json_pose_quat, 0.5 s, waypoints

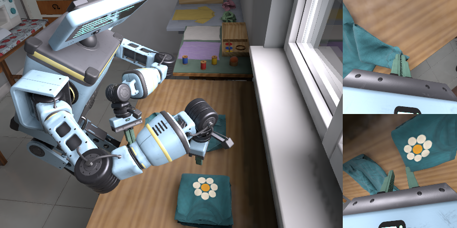R 580 -295 137, 0 17 -99, -21 -96 -16, 32. L 310 -195 71, 19 -33 -93, -74 -67 9, 2. Base. Camera 605 -885 798, -15 76 -63, 99 14 -6
{"right": {"position": [0.580, -0.295, 0.137], "rotation": [0.084, -0.991, 0.103, 0.011], "gripper": 0.032}, "left": {"position": [0.310, -0.195, 0.071], "rotation": [0.116, 0.901, -0.388, 0.155], "gripper": 0.002}, "base": [0.000, 0.000, 0.000]}

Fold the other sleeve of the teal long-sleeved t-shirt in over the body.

{"right": {"position": [0.579, -0.295, 0.136]}, "left": {"position": [0.349, -0.190, 0.131], "rotation": [0.152, 0.929, -0.312, 0.130], "gripper": 0.000}, "base": [-0.001, 0.000, 0.000]}
